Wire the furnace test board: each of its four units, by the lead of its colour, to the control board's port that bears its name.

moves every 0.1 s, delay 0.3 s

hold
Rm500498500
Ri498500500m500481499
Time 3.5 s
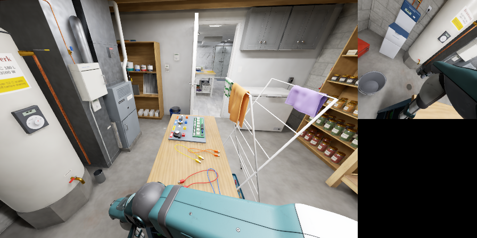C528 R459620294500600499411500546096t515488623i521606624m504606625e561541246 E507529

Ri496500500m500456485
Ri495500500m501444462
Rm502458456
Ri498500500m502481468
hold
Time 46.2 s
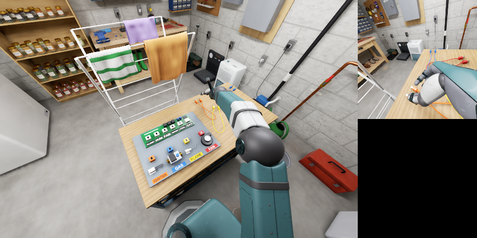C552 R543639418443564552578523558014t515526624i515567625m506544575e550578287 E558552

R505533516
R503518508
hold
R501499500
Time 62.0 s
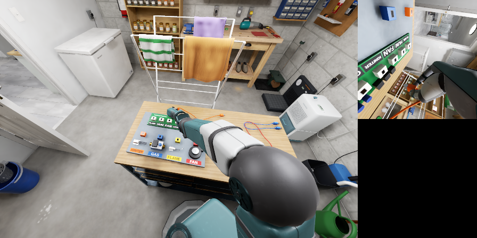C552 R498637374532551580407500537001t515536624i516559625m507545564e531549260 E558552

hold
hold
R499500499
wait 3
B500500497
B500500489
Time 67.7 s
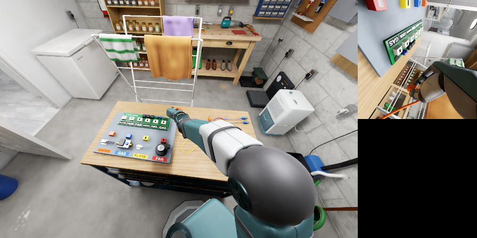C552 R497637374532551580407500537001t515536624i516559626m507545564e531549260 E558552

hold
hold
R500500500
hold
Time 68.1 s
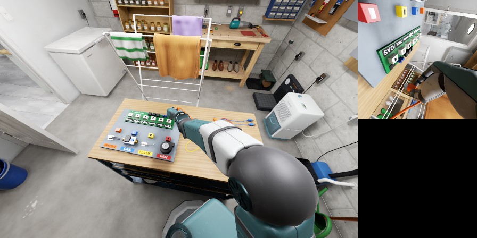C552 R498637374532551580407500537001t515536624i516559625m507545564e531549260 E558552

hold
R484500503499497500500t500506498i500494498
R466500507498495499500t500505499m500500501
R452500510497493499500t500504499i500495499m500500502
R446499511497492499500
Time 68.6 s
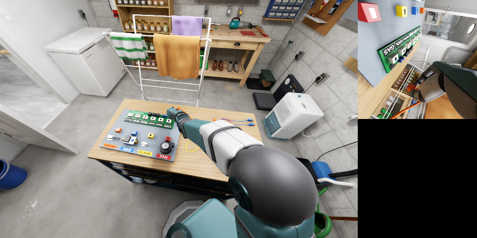C552 R498637374532551580407500537001t515536624i516559626m507545564e531549260 E558552

R442499511497492499500m500499502
R442502510497493499500t500506498i501494498
R450514508498494499500
R460526506499495499500t500508498i501492498m500501499
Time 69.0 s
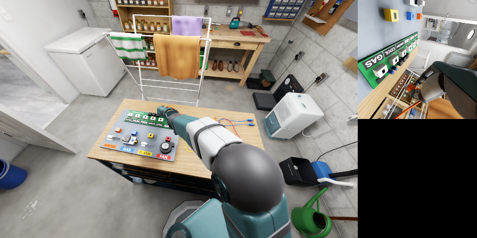C552 R477637378525554581404503527002t515535624i516559626m507545565e522556265 E558552

R473533504t501508498m500501498
R485534502500498500500t501509498i501491497
R493528499t501507498i501492497m500500498
R497520498t501505499i501495498m499500500
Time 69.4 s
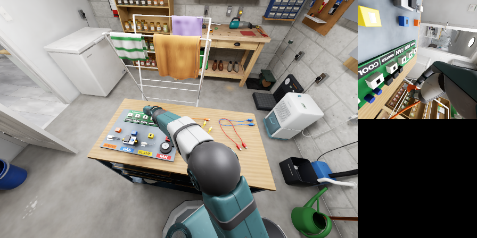C552 R458644382519556581402505519001t515536624i516559626m507544566e514566271 E558552

R499510497t501504499m500500501
R500505495m500499503
R499502495499500500500t502506499
R499501496498500500500t502507498i501494498m500500501
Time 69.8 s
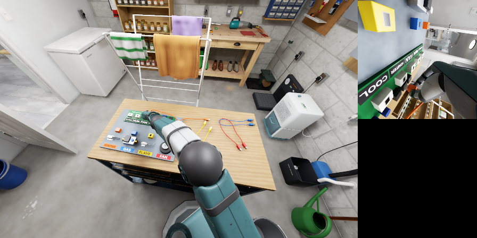C552 R455654382518556581402505518001t514535624i516559625m507545564e512571274 E558552

R500500498t501506499i501495499
Rt501505499
R501496502m500500501
R501492504
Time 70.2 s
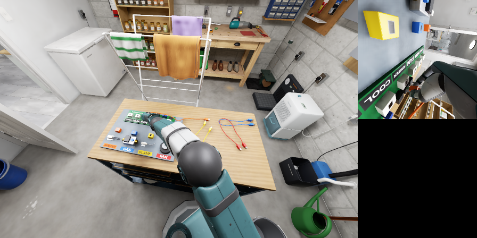C552 R455655380518557580402505518001t515535625i516559625m507544566e512571273 E558552

R501488503
R500487501
R500490500500500501500
hold
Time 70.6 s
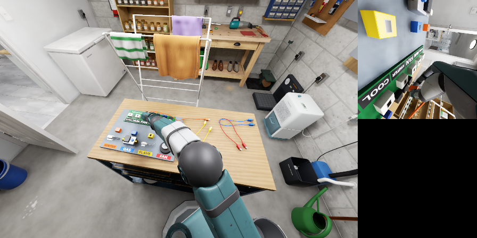C552 R455654381518557580402506518002t515535625i516559626m507544567e512570273 E558552

hold
hold
R501482500499501501500
R501467502497504504500
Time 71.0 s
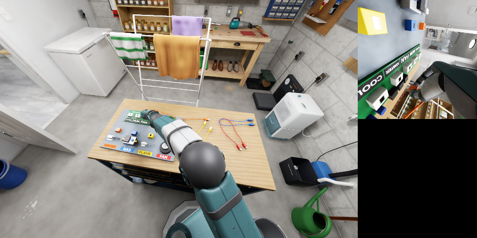C552 R455650381518557580402505519002t515535625i516559626m507544567e512569272 E558552

R502470506492509512500
R503486510488515519500
R504498513486518522500
R505502512486518523500
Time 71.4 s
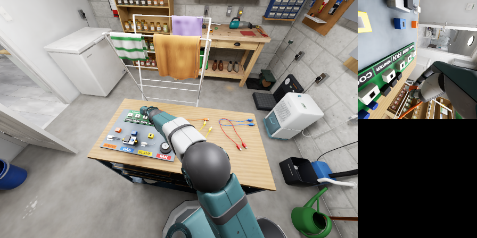C552 R455642382518561577402501522002t515535625i516559626m507544567e514566271 E558552

R506504512486518523500
R505505512486519523500
R505505512487519523500
R506505512487519523500
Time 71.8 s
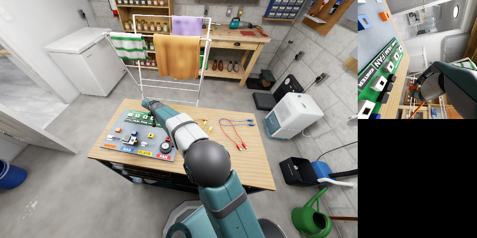C552 R457642386513580559415479548002t515535625i516559626m507544567e515568273 E558552

R506505512487519523500
R506506512488519523500
R507506511488519523500m500500501
R507506511488519523500
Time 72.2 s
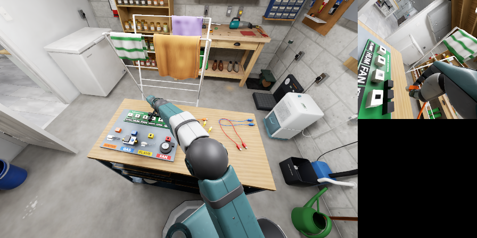C552 R459644391497592539441467574002t515535625i516559626m507544567e516572277 E558552

R507506511488519523500
R507507511489519523500
R507507511489520523500
R507508510489520523500
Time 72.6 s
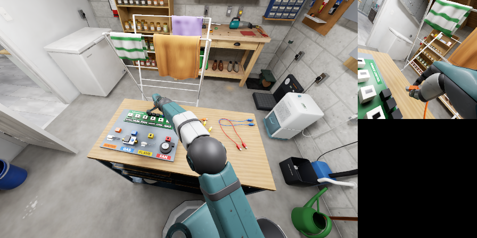C552 R460647395475593526476468592002t515535625i516559626m507544568e517576280 E558552

R507508510489520523500t501506498i501494498
R507511510489520523500t501507498i501493498m500500499
R507518510490519523500t501508498i501492498m500500498
R506525509491518521500i501491498m500500497
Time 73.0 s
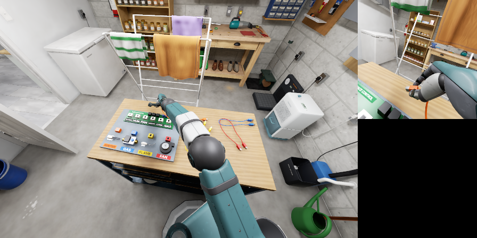C552 R462650399451585522512482598002t515535625i516559626m507544568e518581283 E558552

R505531507493515518500t501509497i501491497m500500497
R504534505495511513500t501507498i501493498
R503529503497506507500t500506498i500494498m499500500
R502520501m500500502
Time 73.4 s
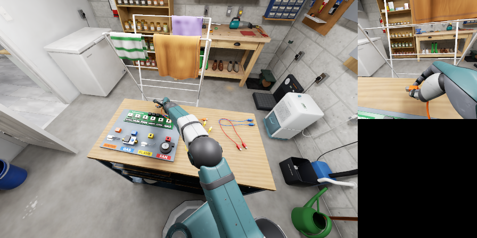C552 R463658403433569526540505591001t515535625i516559626m507544566e519587286 E558552

R501510500
Rm500500502
hold
Rt501508498i501494498
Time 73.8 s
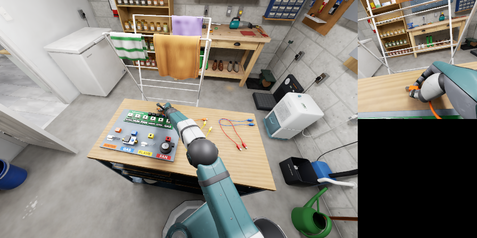C552 R464668405429564529546512588002t515535625i516558626m507544566e519596289 E558552

hold
Rt501504499i501497499m500500502
Rt500497500i499505500m500499504
Rt500492500i499510500m500499504
Rt500491500i499510500m500499504
Ri499509500m500500503
Ri499507500
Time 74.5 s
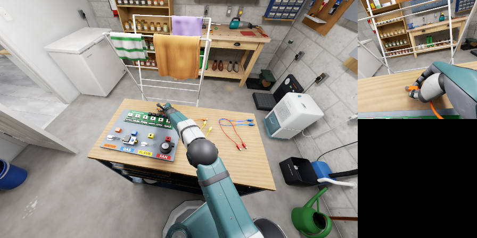C552 R464669405429564529546512588004t515533625i516560625m506543570e519596289 E558552

Rm500501502
R500499499i499505501
R503491498
R507482498t500503500
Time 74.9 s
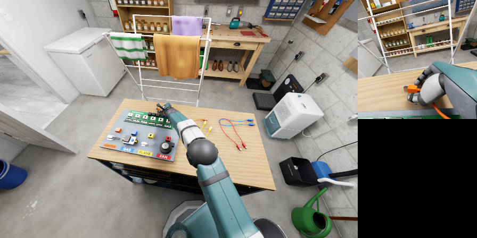C552 R464669405429564529546512588015t515525625i515567625m506543573e519596289 E558552

R511471502500498495500t500507498i500496499m500500499
R513467507499495490500t500509498i501493498m500500497
R511471512499494488500t500502499i501497499m499500500
R507480513499493489500t500503500i500496500m500500499
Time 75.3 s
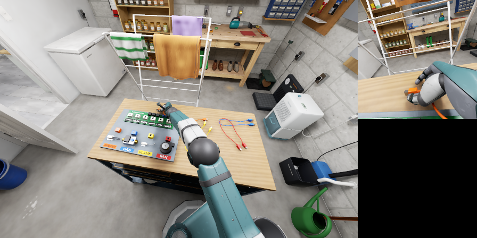C552 R466664404429565529546512588017t515526625i515572626m506544574e520590288 E558552

R503491508499495493500t500504499i500495499m500500497
R501497502500498497500i500495499
Rt500495501i500501501m500500502
Rm500499504
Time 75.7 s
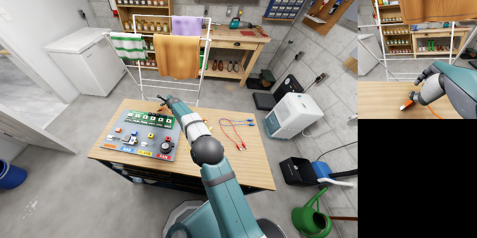C552 R470654408438575523540506591009t515531623i516567625m506544573e521591288 E558552

R500500500500499499500t500493501i500504501
R499499499502494494500m500500502
R498499498505488487500t500498500
R497498497507483482500i499500500
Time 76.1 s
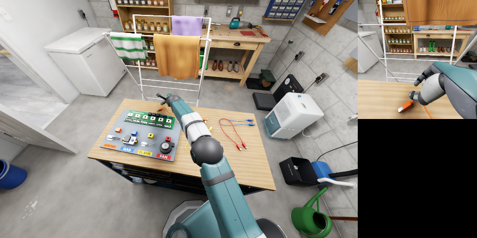C552 R470654408439577521539505592009t515530624i516565625m506543573e522592289 E558552

R497499497507480479500
R496498496508479478500
R496499496508479478500
R496499496508479478500
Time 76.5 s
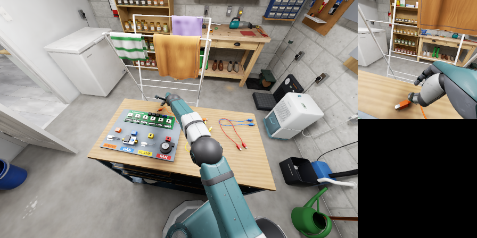C552 R470654407452586517521492598013t515527624i515567625m506543575e521593289 E558552

R497499496508479478500
R497501495508479478500
R496502495508479479500
R496506495507482482500
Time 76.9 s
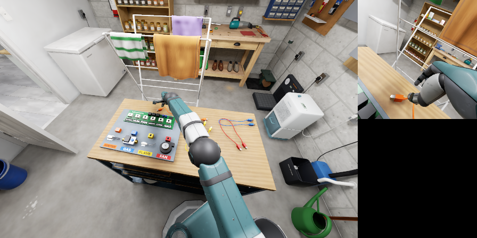C552 R470653406474595517490480598013t515527624i515567625m506543575e520593289 E558552

R497509496505486486500
R499507498503492492500
R500503499
hold
